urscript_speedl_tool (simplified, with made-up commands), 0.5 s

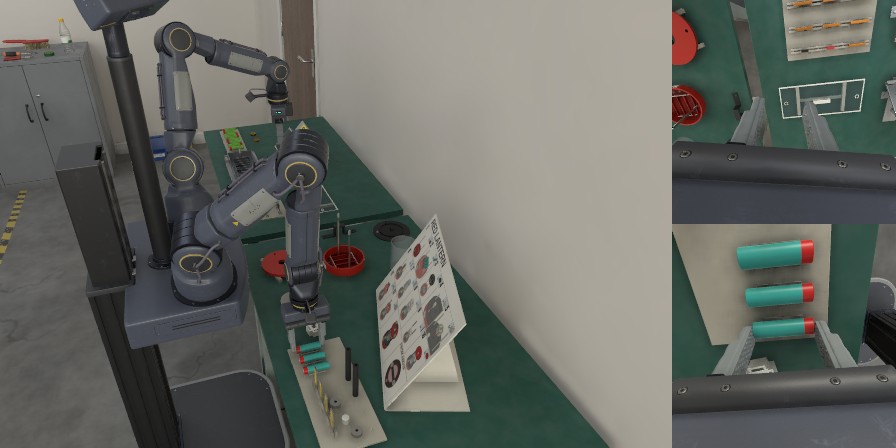R -81 952 955, 2 100 -5, -95 0 -31, 64. L -189 672 1604, 0 100 0, -12 0 99, 40. Base. Camera 983, -1 53 85, 100 1 0

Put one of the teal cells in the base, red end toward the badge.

right: speedl(in_tool([-0.038, -0.009, -0.072, -0.02, 0.01, 0.00]), a=5)
right: rq_move(129)
left: speedl(in_tool([0.000, 0.000, 0.000, 0.00, 0.00, 0.00]), a=5)
left: rq_move(161)
set_base([0.000, 0.000, 0.000])
